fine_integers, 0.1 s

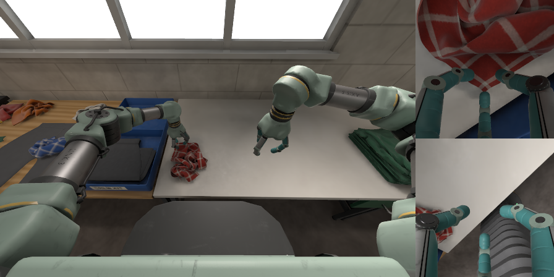R 417 -207 1060, 0 0 -100, -98 -19 0, 52, tips 0 -34 147, 30 17 146, -29 17 147. L 606 163 848, 0 0 -100, -96 29 0, 38, tips 0 27 147, 23 -13 146, -23 -14 147. Base. Head 0 49. Camera 105 -1 1467, 66 0 -75, 0 -100 0
41663,-20717,105969,-24161,20006,-15,5203,0,-3393,14687,2956,1695,14626,-2949,1701,14666,60594,16255,84791,18762,-25187,-84,3783,0,2690,14659,2330,-1300,14641,-2348,-1366,14669,0,0,0,2,8497

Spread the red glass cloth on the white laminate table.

41651,-20718,105971,-24162,20003,-12,5205,0,-3397,14683,2961,1710,14619,-2953,1717,14660,60580,16142,83541,18766,-25203,-71,3788,0,2653,14713,2364,-1310,14651,-2373,-1392,14679,-1,17,2,8,8496
